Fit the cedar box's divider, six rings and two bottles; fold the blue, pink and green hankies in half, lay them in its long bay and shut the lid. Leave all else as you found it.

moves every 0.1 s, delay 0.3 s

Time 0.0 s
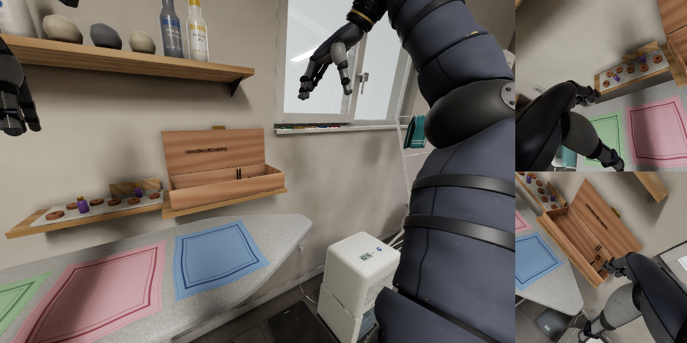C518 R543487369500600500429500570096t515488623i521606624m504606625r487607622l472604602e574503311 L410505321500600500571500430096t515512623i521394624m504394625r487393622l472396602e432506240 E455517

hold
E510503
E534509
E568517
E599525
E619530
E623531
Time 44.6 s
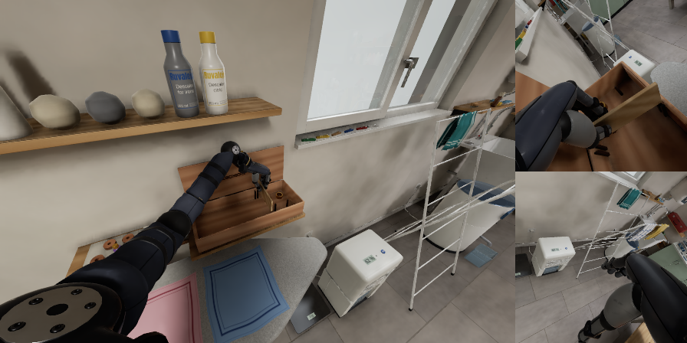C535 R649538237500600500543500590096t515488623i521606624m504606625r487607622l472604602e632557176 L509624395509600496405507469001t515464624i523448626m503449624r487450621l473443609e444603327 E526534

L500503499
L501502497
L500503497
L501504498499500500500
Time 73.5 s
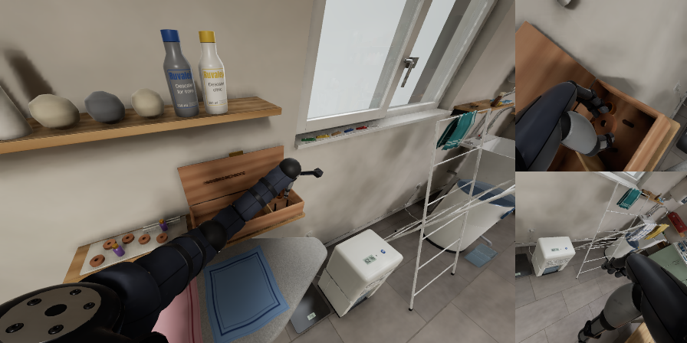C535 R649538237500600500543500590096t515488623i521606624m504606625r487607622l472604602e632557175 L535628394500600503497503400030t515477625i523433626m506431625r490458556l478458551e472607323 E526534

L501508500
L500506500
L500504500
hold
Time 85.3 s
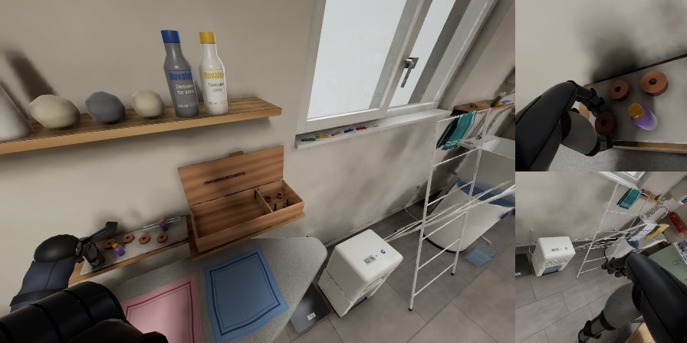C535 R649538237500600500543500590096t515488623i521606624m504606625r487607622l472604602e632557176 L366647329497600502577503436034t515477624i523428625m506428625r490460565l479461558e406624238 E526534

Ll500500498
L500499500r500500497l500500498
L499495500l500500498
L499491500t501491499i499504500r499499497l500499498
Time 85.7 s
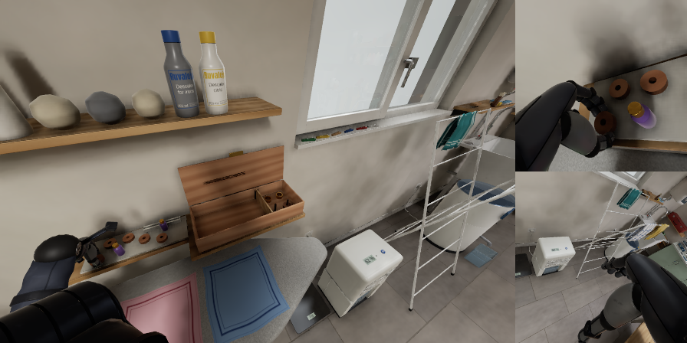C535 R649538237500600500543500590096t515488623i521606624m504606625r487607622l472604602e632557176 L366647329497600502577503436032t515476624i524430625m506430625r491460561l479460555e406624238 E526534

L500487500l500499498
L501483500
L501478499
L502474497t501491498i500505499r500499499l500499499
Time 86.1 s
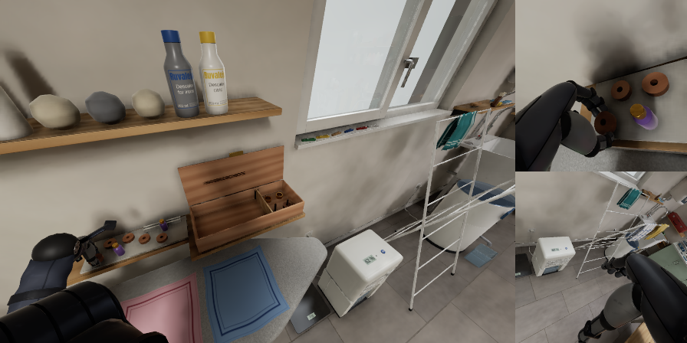C535 R649538237500600500543500590096t515488623i521606624m504606625r487607622l472604602e632557176 L366645329497600502577504436032t515476624i524429625m506430625r490460558l479460553e405624238 E526534

L505472496
L509474496500501500500e491493502
L520481502500503500500r500498499e493495503
L531488508500505500500
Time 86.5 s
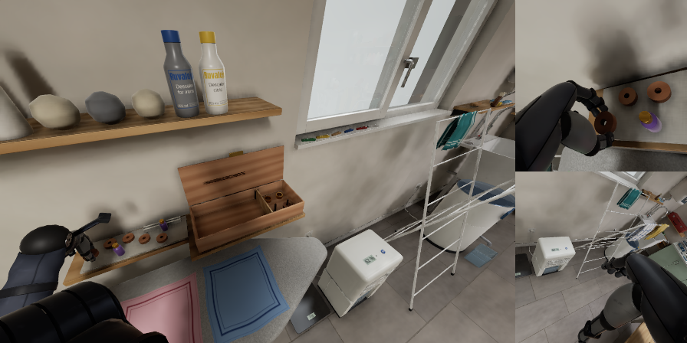C535 R649538237500600500543500590096t515488623i521606624m504606625r487607622l472604602e632557176 L367635328497600502577504436031t515476624i524429625m506430625r490458557l478459552e402621240 E526534

L539494513500507500500
L541497516499508500500t501490498i499505499
L541498516499508499500t501489498i499506499m500505499
L541498515500507499500t501488497i499507498m500506498
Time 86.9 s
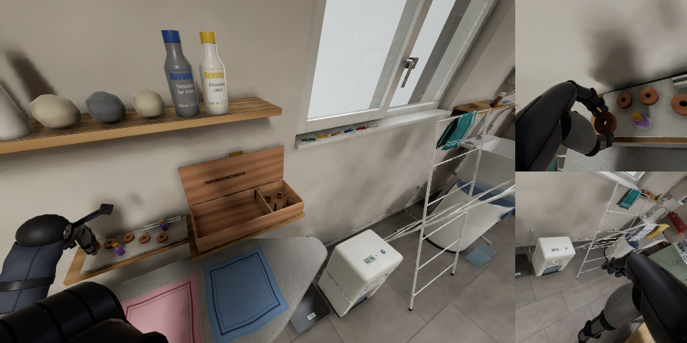C535 R649538237500600500543500590096t515488623i521606624m504606625r487607622l472604602e632557176 L377627330497600503573504432031t515476624i524430625m506430625r490457556l478458551e400620243 E526534

L542497515500507499500
L542497516500508500500t501486497i499508499m500507498
L541497516500508500500e496498523
L541498516500508499500e496497525
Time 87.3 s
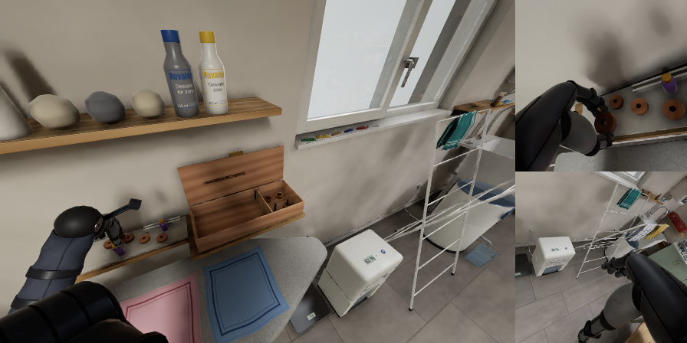C535 R649538237500600500543500590096t515488623i521606624m504606625r487607622l472604602e632557176 L395626337497600503565504424031t515475624i524430625m506430625r490457556l478458551e399621250 E526534

L541498516500507499500
L541497515500507499500
L542497515500508500500
L542497516500508500500
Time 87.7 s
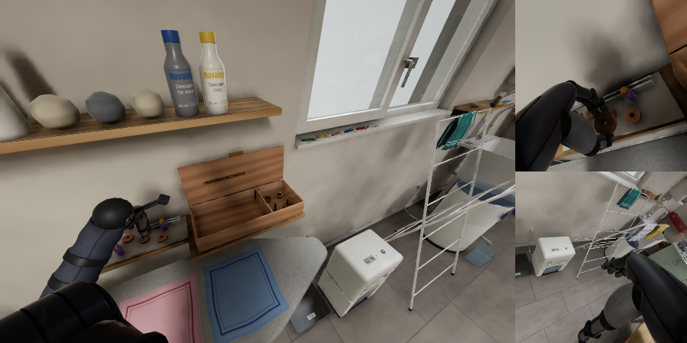C535 R649538237500600500543500590096t515488623i521606624m504606625r487607622l472604602e632557176 L411625343497600503557504418031t515475624i524430626m506430625r490457556l478458551e398620259 E526534

L541497516500507499500
L541498516500507499500
L541499516500507499500
L541500516500507499500
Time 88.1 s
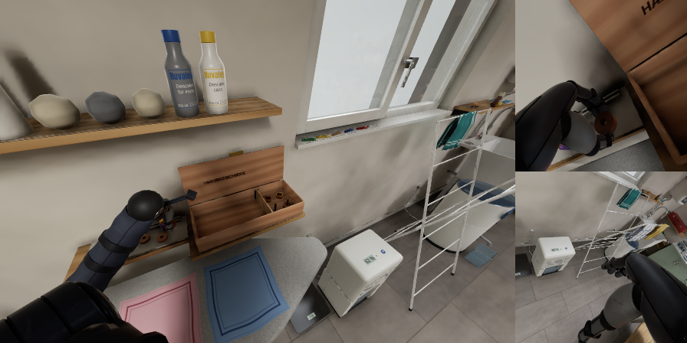C535 R649537237500600500543500590096t515488623i521606624m504606625r487607622l472604602e632557175 L432624350498600503546504411031t515475624i524430626m506430625r490457556l478458551e400619277 E526534

L541500517500507500500
L541500517501507500500
L541500517501507499500
L541501517500507499500
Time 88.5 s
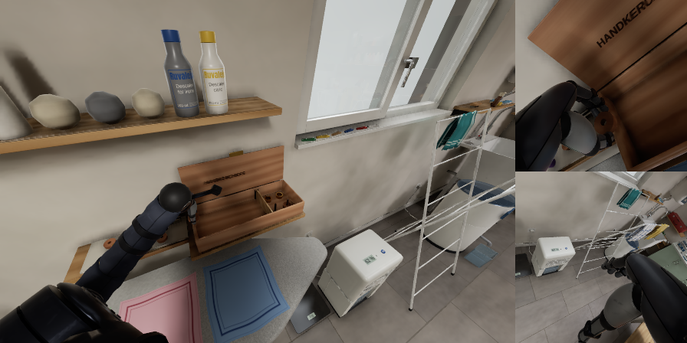C535 R649537237500600500543500590096t515488623i521606624m504606625r487607622l472604602e632557175 L450624358498600503537503407031t515475624i524430626m506430625r490457556l478458551e408619292 E526534

L541500517500506499500
L541500517500506499500
L541501517500507499500t502488498m500506499
L540501517501507500500t502491498i499506498m500505499
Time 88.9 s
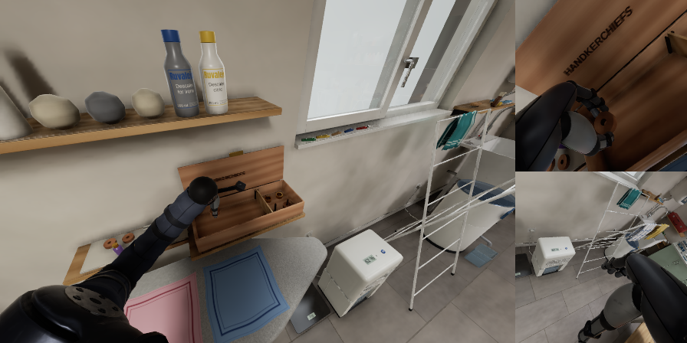C535 R649537237500600500543500590096t515488623i521606624m504606625r487607622l472604602e632557175 L468624365498600503527503404031t515475624i524430626m506430625r490457556l478458551e420620303 E526534

L540500516501506500500t502489497
L541500516500506499500t501487497i499507498m500506498
L541501517500507499500t501485497
L541500517501507500500
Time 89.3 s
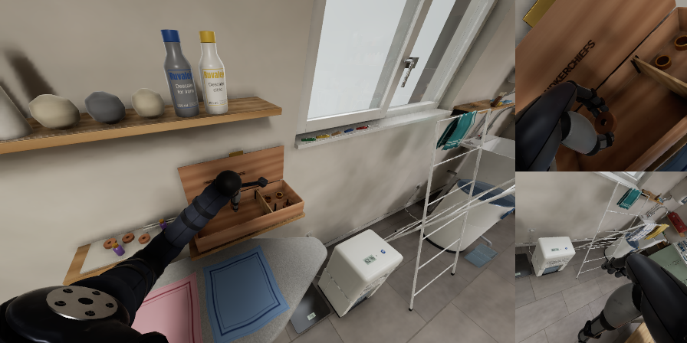C535 R649537237500600500543500590096t515488623i521606624m504606625r487607622l472604602e632557175 L486624373499600503518504402031t515476625i524430625m506430625r490457556l478458551e434619311 E526534

L540500517501506500500i498508498e528491513
L539500516500506499500e527490512
L537501515500506499500
L535501515501505499500
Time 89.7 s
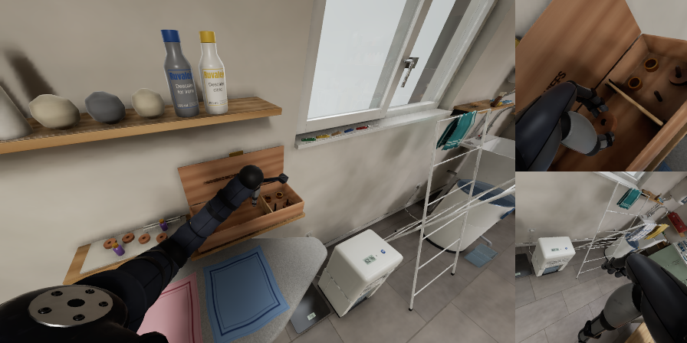C535 R649538237500600500543500590096t515488623i521606624m504606625r487607622l472604602e632557175 L504624380499600503508503400030t516476624i524430625m506431625r490457556l478458551e448616318 E526534

L532501514501504499500
L530502513500503499500
L527504512500502500500
L524505511
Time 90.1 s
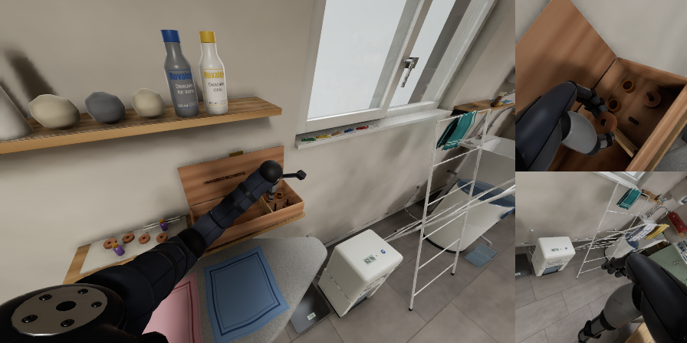C535 R649538237500600500543500590096t515488623i521606624m504606625r487607622l472604602e632557176 L520625387500600503500503400031t516476625i523430625m506431625r490457556l478458551e460612321 E526534

L520505510
L518506508
L514507506t500486497
L509507505t499490498i499505499m500504499
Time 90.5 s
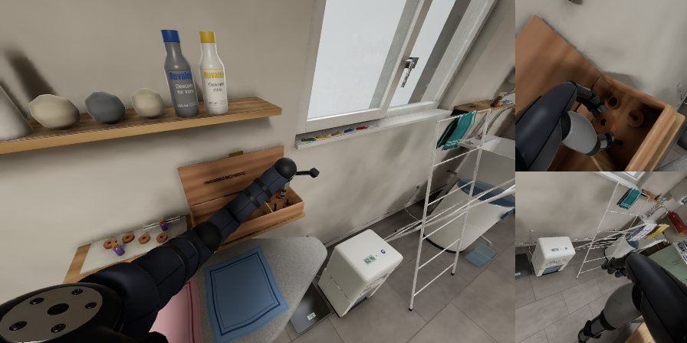C535 R649538237500600500543500590096t515488623i521606624m504606625r487607622l472604602e632557175 L531626392499600503497503400031t516476625i523430625m506431625r490457556l478458551e470608323 E526534

L505508503
L502509501
L501508500t501490498
L500506500
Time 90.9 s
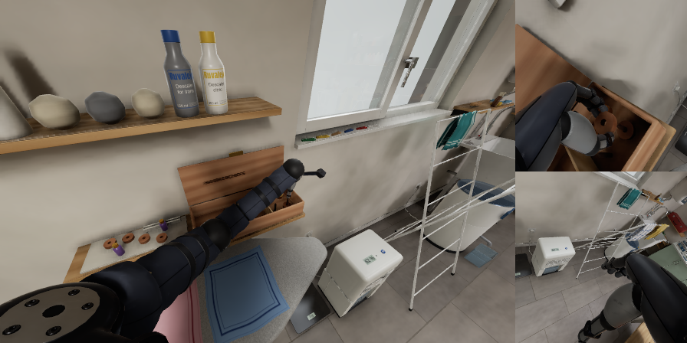C535 R649538237500600500543500590096t515488623i521606624m504606625r487607622l472604602e632557176 L537629395500600503498503400031t514476625i523430625m506430625r490457556l478458551e474607323 E526534

L500503500
hold
hold
L500502499
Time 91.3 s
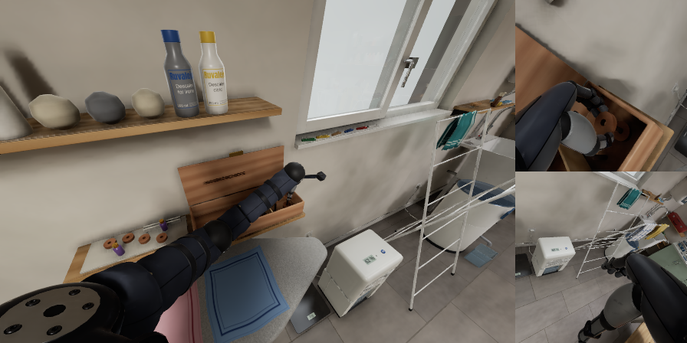C535 R649538237500600500543500590096t515488623i521606624m504606625r487607622l472604602e632557176 L537633395500600503498503400031t514476625i523430625m506430625r490457556l478458551e474607322 E526534

L500504498
L500505498
L500506499
L500507499
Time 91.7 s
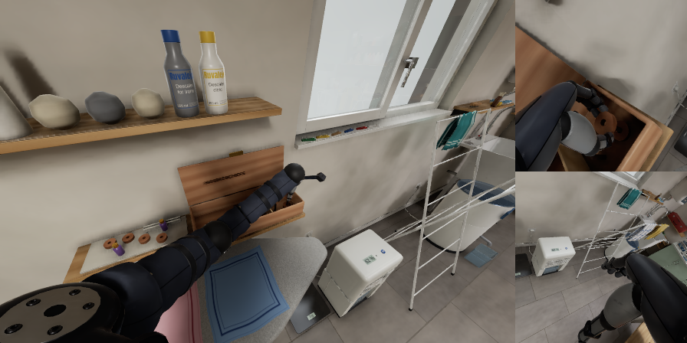C535 R649538237500600500543500590096t515488623i521606624m504606625r487607622l472604602e632557176 L537633395500600503498503400031t514476625i523430625m506430625r490457556l478458551e474608322 E526534

L500508499
L500508500
L500508500
L500507500
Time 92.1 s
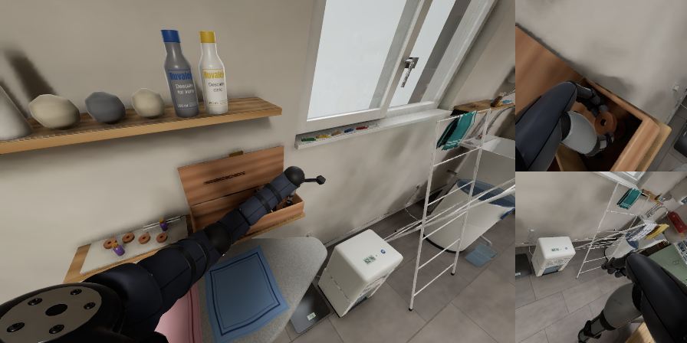C535 R649538237500600500543500590096t515488623i521606624m504606625r487607622l472604602e632557176 L538636394500600503498503400031t514476625i523430625m506430625r490457556l478458551e474609321 E526534

L500507500
L500507500
L500508500
L500507500
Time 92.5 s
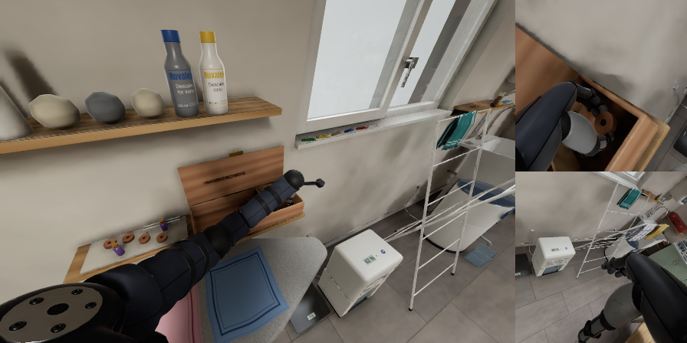C535 R649538237500600500543500590096t515488623i521606624m504606625r487607622l472604602e632557175 L538640394500600503498503400031t514476625i523430625m506430625r490457556l478458551e474610320 E526534

L499505500
hold
hold
hold
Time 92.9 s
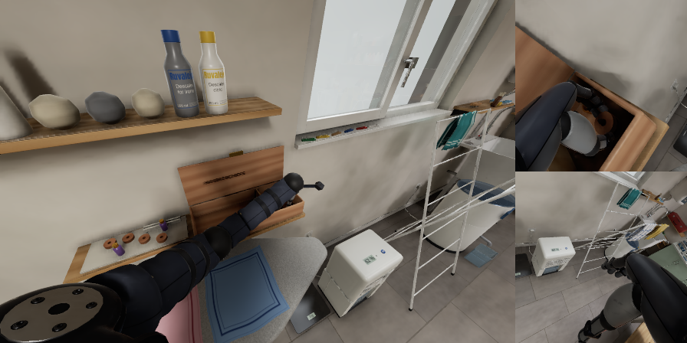C535 R649538237500600500543500590096t515488623i521606624m504606625r487607622l472604602e632557175 L538642394500600503498503400031t514476625i523430625m506430625r490457556l478458551e474611320 E526534

Lt501495499i500503499m500502499
Lt499500500i500501500m500501500
Lt500501500i500499500m500499500
Lt500502500i500497500m500497500
Lt500503500i500496500m500496500
Lt500505500i500495500m500495500r500501502l500501501
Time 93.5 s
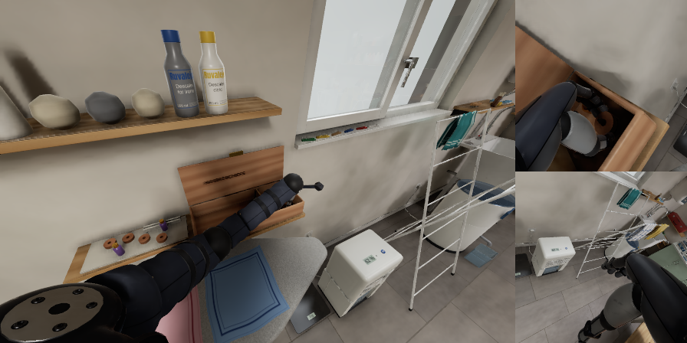C535 R649538237500600500543500590096t515488623i521606624m504606625r487607622l472604602e632557176 L537643394500600503498503400033t514478625i524430625m506430625r490457556l478458551e473611320 E526534

Lt501504500i500498500m500497500r500504504l500501503
Lt501502500i500499500r500501505
Lr500501503l501501506
Lr500499504
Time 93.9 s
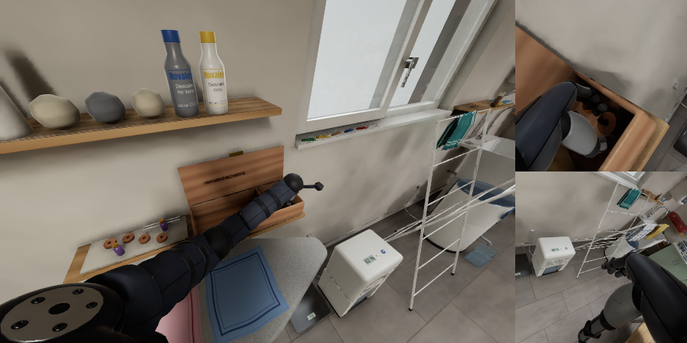C535 R649538237500600500543500590096t515488623i521606624m504606625r487607622l472604602e632557176 L537643394500600503498503400042t514482625i524425625m506425625r490457557l478459552e473611320 E526534

Ll500500503
Lt500499500r500500503l500500502
hold
Lr500500502
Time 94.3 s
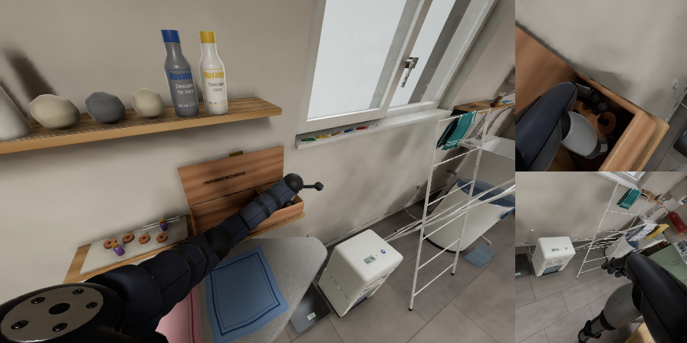C535 R649538237500600500543500590096t515488623i521606624m504606625r487607622l472604602e632557176 L537643394500600503498503400043t515483625i524425625m506424625r490459562l479460558e473611320 E526534

Lr500501501l501501501
L500497499t500501500i500499500m500499500r500501501
L500493499
L500487500
L500482500
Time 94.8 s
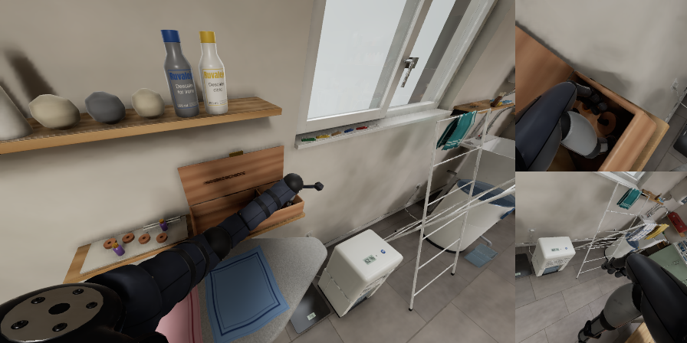C535 R649538237500600500543500590096t515488623i521606624m504606625r487607622l472604602e632557176 L537643394500600503498503400043t515482625i524425625m506424625r490459565l479461560e473611320 E526534

L497478499e496493507
L493474498
L485473496
L477475492500498500500
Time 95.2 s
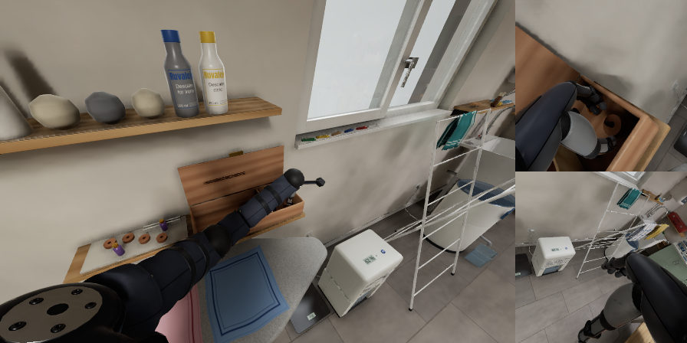C535 R649537237500600500543500590096t515488623i521606624m504606625r487607622l472604602e632557175 L537635394500600504498504400044t515483625i524424625m506423625r490460566l479461560e473609321 E526534

L468482488500495500500
L460490485500492500500
L455496482499489500500
L452498481499487500500
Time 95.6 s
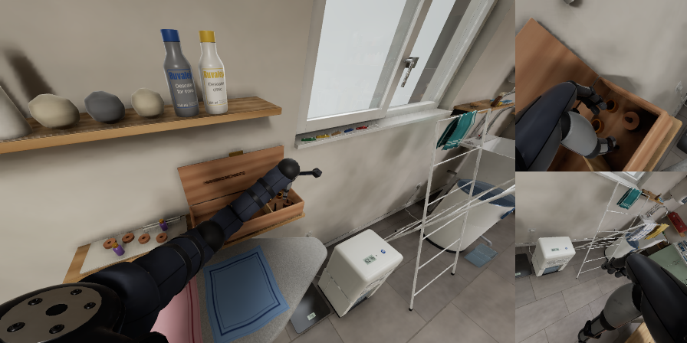C535 R649537237500600500543500590096t515488623i521606624m504606625r487607622l472604602e632557175 L528625391500600504501504400044t515483625i524424625m506423625r490460566l479461560e466609323 E526534

L452499480500486500500
L453500480500486501500
L453500480499487501500e469507489
L452499480499487501500
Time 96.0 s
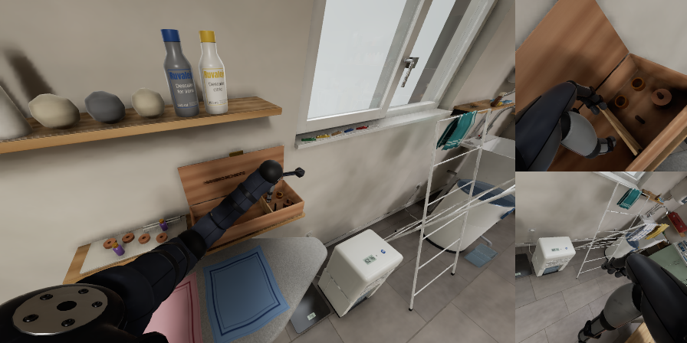C535 R649537237500600500543500590096t515488623i521606624m504606625r487607622l472604602e632557175 L510623384500600504516504401044t515483625i524424625m506423625r490460566l479461560e456614320 E526534

L457500483499488500500e468501492
L467499487500491500500e454479506
L471499489499492501500e447463514
L470500489499492501500e452463509
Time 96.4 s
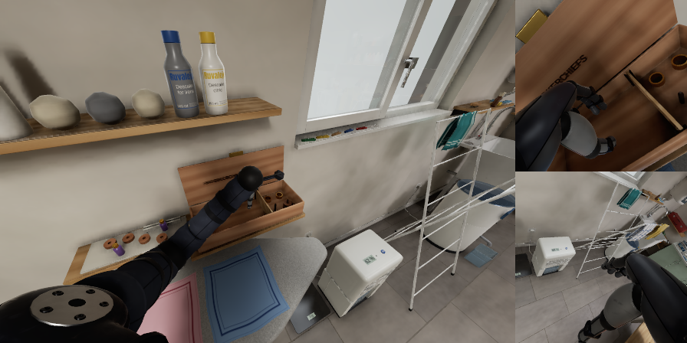C535 R649538237500600500543500590096t515488623i521606624m504606625r487607622l472604602e632557176 L490623375499600504535504406044t515483625i524424625m506423625r490460566l479461560e442618315 E526534

L465500486499490500500e454465501
L458499482499488499500e452465494
L453498480499487500500e453466488
L452498480499487500500e458469483
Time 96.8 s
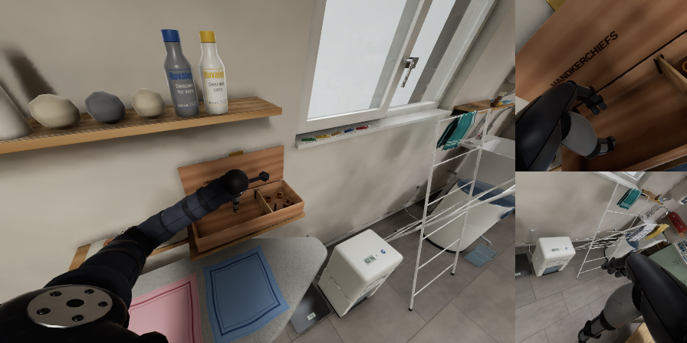C535 R649538237500600500543500590096t515488623i521606624m504606625r487607622l472604602e632557175 L475623368498600504549504413044t515483625i524424625m506423625r490460566l479461560e417603317 E526534

L452499481499487500500
L453500482499487500500
L452501485500488500500
L451501488500489500500
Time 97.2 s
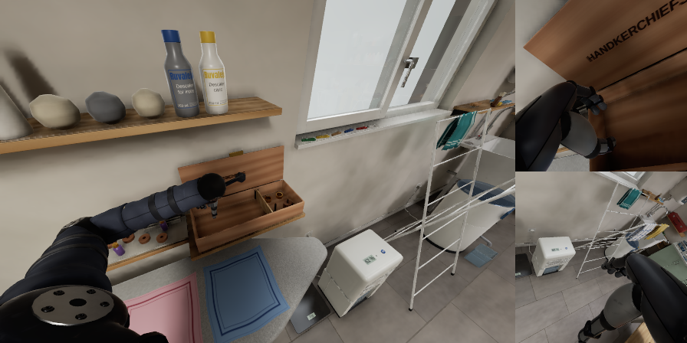C535 R649537237500600500543500590096t515488623i521606624m504606625r487607622l472604602e632557176 L457622361498600503563504422044t515483625i524424625m506423625r490460566l479461560e402592312 E526534

L450501490499490501500
L450501491499490501500
L451501492500490500500e495417480
L451501492500490500500e501434479
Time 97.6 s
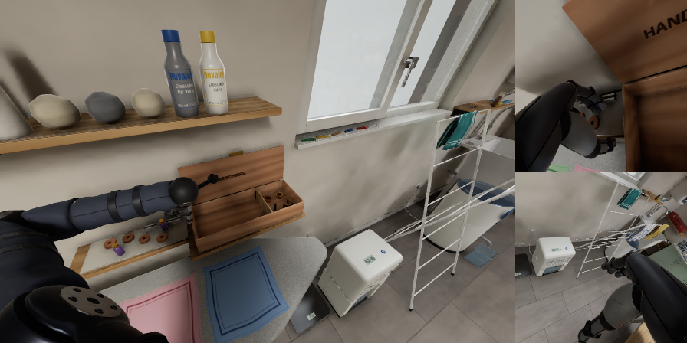C535 R649537237500600500543500590096t515488623i521606624m504606625r487607622l472604602e632557176 L433623354497600502577504436044t515483625i524424625m506423625r490460566l479461560e384566298 E526534

L451500492500490500500
L452501491500490500500
L454502492500491500500
L456502493500491500500
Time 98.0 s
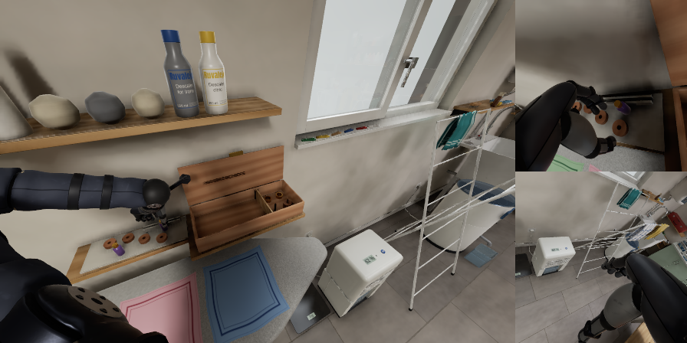C535 R649538237500600500543500590096t515488623i521606624m504606625r487607622l472604602e632557176 L414624351497600502585504447044t515483625i524424625m506423625r490460566l479461560e382540292 E526534

L459501493500492501500
L461501493500492501500
L463502493500492500500
L465502494500493500500
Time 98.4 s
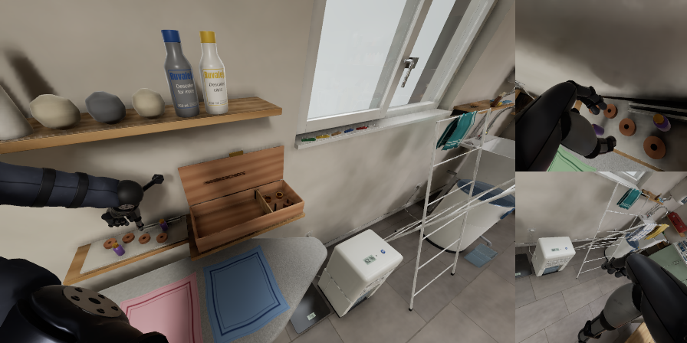C535 R649537237500600500543500590096t515488623i521606624m504606625r487607622l472604602e632557176 L394625347497600502591503459044t515483625i524424625m506423625r490460566l479461560e384527285 E526534

L467502495500494500500
L470503496500494501500
L475508498499496501500
L481513500499497500500
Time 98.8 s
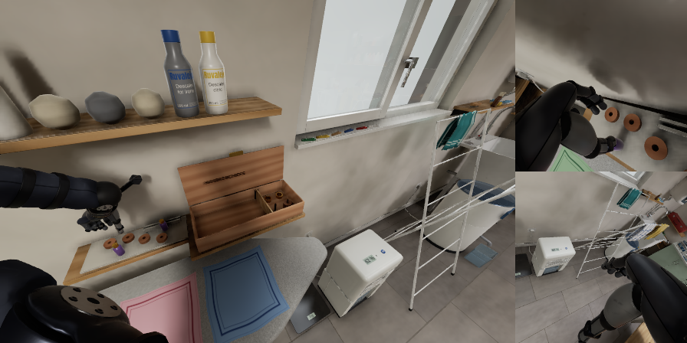C535 R649538237500600500543500590096t515488623i521606624m504606625r487607622l472604602e632557176 L377626344497600501595503470044t515483625i524424625m506423625r490460566l479461560e385523280 E526534

L486518501
L490520502
L494520501
L497519501
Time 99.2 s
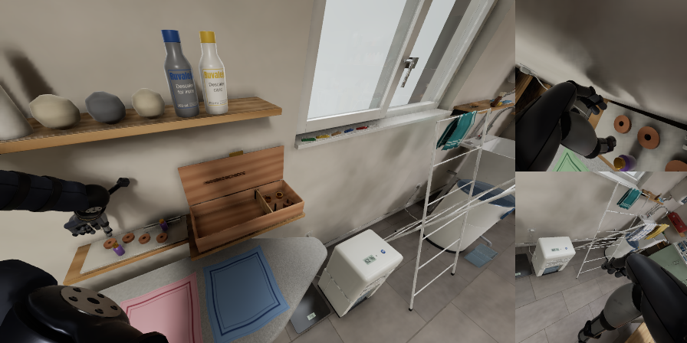C535 R649538237500600500543500590096t515488623i521606624m504606625r487607622l472604602e632557176 L368630344497600500597503475044t515483625i524424625m506423625r490460566l479461560e384525281 E526534

L499518501
L500516500
L500514500
L500512500
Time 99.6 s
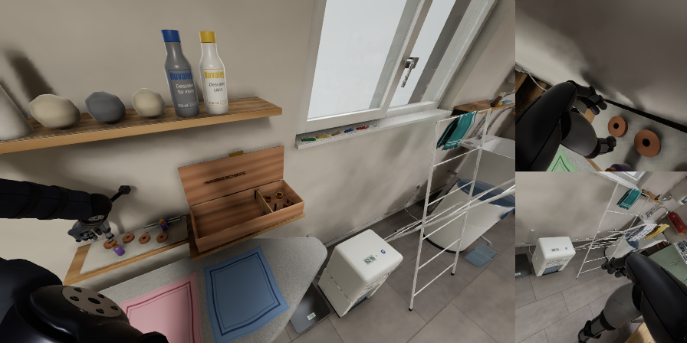C535 R649537237500600500543500590096t515488623i521606624m504606625r487607622l472604602e632557176 L366639345497600500597503475044t515483625i524424625m506423625r490460566l479461560e382532285 E526534

L501510500
L500508500
L500506500
L500504500
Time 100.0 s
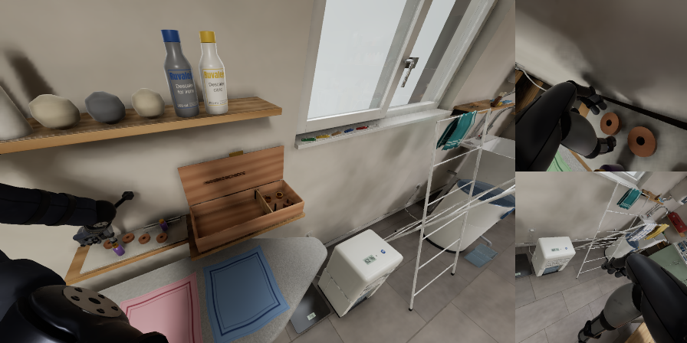C535 R649537237500600500543500590096t515488623i521606624m504606625r487607622l472604602e632557175 L366645345497600500597503475044t515483625i524424625m506423625r490460566l479461560e382536287 E526534

L500502500
hold
hold
L500500501
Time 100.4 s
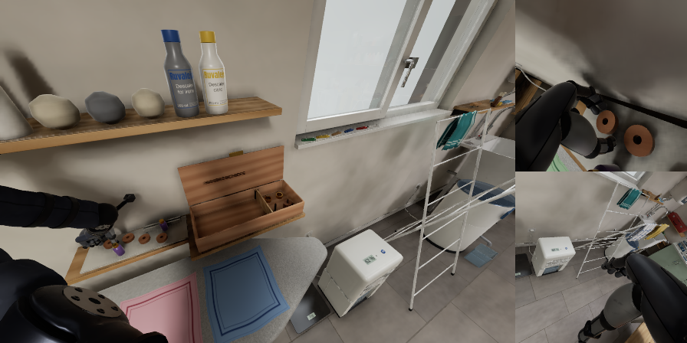C535 R649537237500600500543500590096t515488623i521606624m504606625r487607622l472604602e632557175 L366647345497600500597503475044t515483625i524424625m506423625r490460566l479461560e381538288 E526534

Lt500495500i500504500m500504500
L500500501t500488500i500512500m500512500
Lt500495499i500501500m500502499l500500499
Lt500499500i500502500m500502500
Lt501494498i499502499m500503499
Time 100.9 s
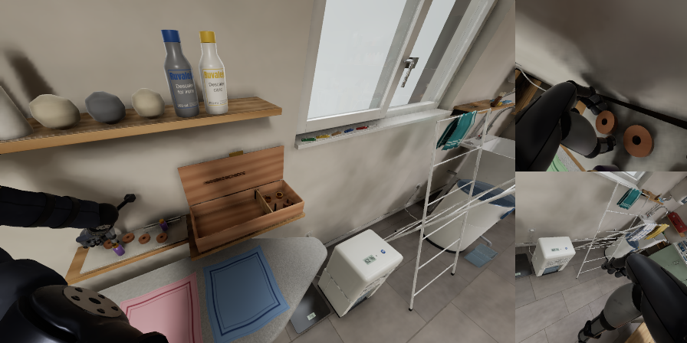C535 R649537237500600500543500590096t515488623i521606624m504606625r487607622l472604602e632557176 L366647345497600500597503475039t515480625i524426625m506426625r490460566l479461560e381538288 E526534

Lt501489498i499507499m500507499r500500498l500499498
Lt501484497i499508499m500508498r500500497l501500497
Lt501485497r500500497l501500497
Lr500500497l501500497
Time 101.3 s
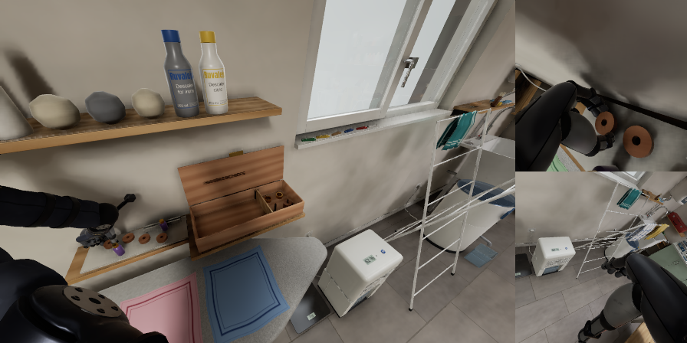C535 R649537237500600500543500590096t515488623i521606624m504606625r487607622l472604602e632557176 L366647345497600500597503475032t515476624i523430625m506430625r490460565l479461559e381538288 E526534

Li499507498r500500497
Lr500500497l500500498
L500499500r500500497l500500498
L500496500
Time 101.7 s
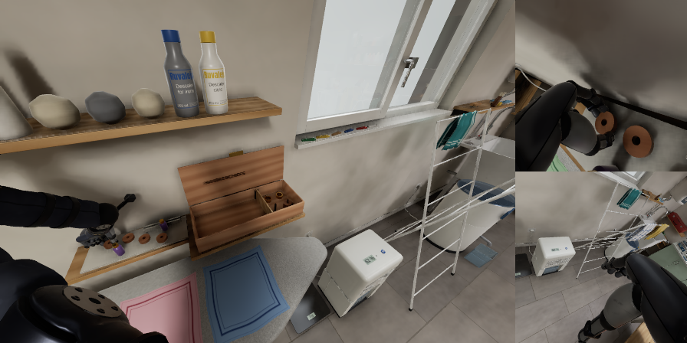C535 R649537237500600500543500590096t515488623i521606624m504606625r487607622l472604602e632557176 L366647345497600500597503475031t515476624i524430626m506430625r490460561l479461555e381538288 E526534

L500493500r500499498l500499498
L500490499
L500487499
L500483500r499499499l500499499
